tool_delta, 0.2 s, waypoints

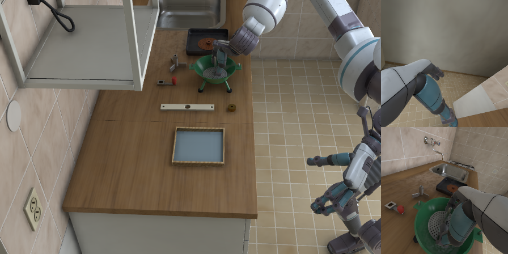R 69 1144 1576, -32 95 0, -7 -3 100, 25, tips 25 26 133, 25 87 135, 9 55 85. L 313 997 834, -80 59 14, 5 -17 98, 119, tips 21 14 152, 30 -130 154, 6 -130 154. Base. Camera 1216, -2 68 73, 100 3 0

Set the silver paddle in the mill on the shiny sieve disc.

R513501462500500500501t499499500i499502500m500499506 L500500500i500500500m500500500 B500500500
